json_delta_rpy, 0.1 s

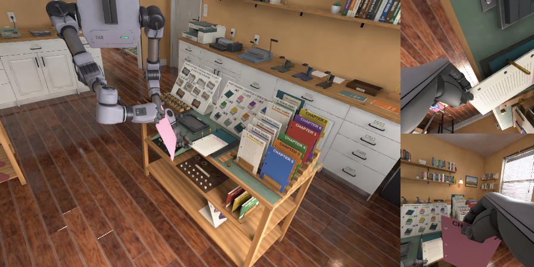R 565 136 355, -41 63 -66, 36 78 52, 0, tips 15 41 123, 21 52 125, 5 50 125, -12 43 56, -28 41 50. L 387 354 29, 82 55 -13, 11 7 99, 0, tips 15 -41 124, 21 -53 125, 5 -52 125, -12 -42 56, -28 -39 51. Base. Camera 1421 -39 867, -76 33 -56, 34 94 8

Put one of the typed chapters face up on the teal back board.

{"left": {"position": {"x": 0.4, "y": 1.8, "z": 10.3}, "rotation": {"roll": 0.2, "pitch": -0.3, "yaw": 0.0}}}
